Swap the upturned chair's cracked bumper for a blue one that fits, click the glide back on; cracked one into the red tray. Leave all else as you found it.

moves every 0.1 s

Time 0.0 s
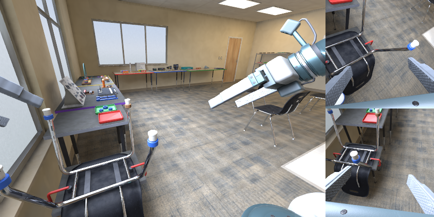C520 R546533348450564558583517553128e639548298 L408533330541571557589457489128e367558251

R500499498 L500499498
B500499500
B499497502
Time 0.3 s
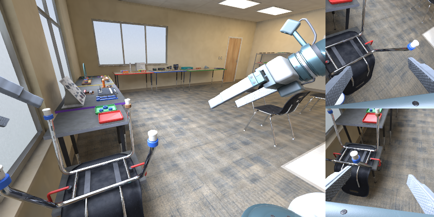C520 R546533348450564558583517553128e639548298 L408533330541571557589457489128e367558251

B498493504
B497489506
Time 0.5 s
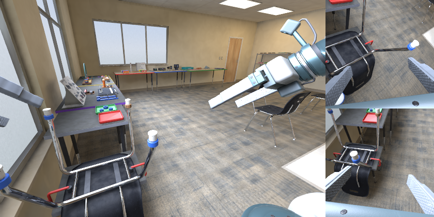C520 R546533348450564558583517553128e640548298 L408533330541571557589456489128e367558251

B497486507
B496483509
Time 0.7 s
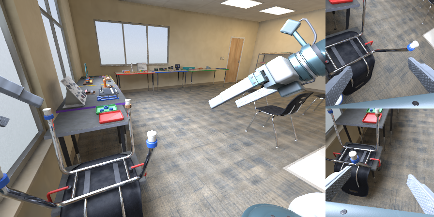C520 R546533348450564558583517553128e639548298 L408533330541571557589457489128e367558251

B495479511
B494475513
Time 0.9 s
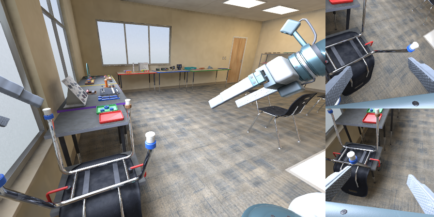C520 R546533348450564558583517553128e640548298 L408533330541571557589456489128e367558251

R501499499 B494472515
B493469516
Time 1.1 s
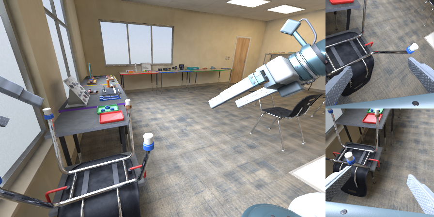C520 R546533348450564558583517553128e639548298 L408533330541571557589457489128e367558251

B492466518
L500499499 B491463520
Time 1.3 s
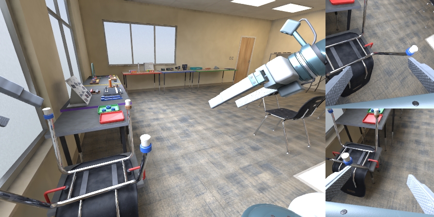C520 R546533348450564558583517553128e641548300 L408533330541571557589457489128e369558251

B491460522
B490457523
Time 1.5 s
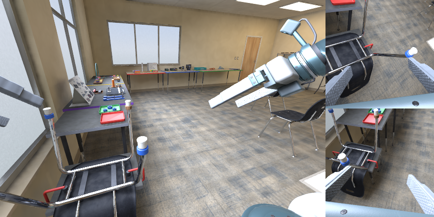C520 R546533348450564558583517553128e639548298 L408533330541571557589457489128e367558251

B490453524
B489450526
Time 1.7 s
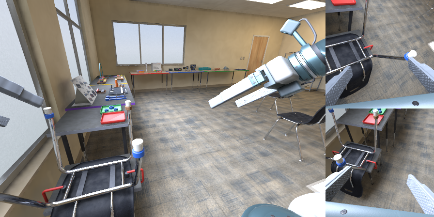C520 R546533348450564558583517553128e639548298 L408533330541571557589456489128e367558251

B489448528
B488446529
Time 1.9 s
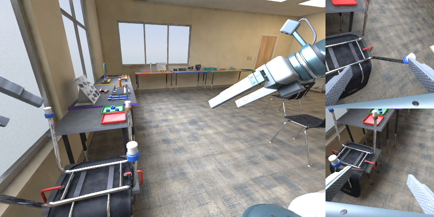C520 R546533348450564558583517553128e641548301 L408533330541571557589457489128e369558251

B487443530
B487441531
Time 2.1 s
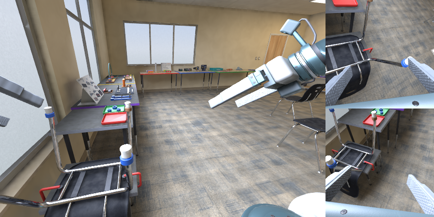C520 R546533348450564558583517553128e640548298 L408533330541571557589456489128e367558251

B487438533
B486436534
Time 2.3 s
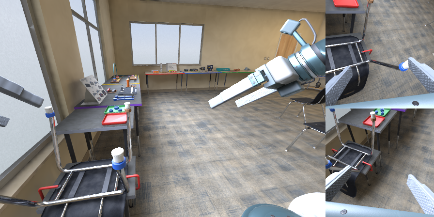C520 R546533348450564558583517553128e639548298 L408533330541571557589457489128e367558251

B485434535
B485432536
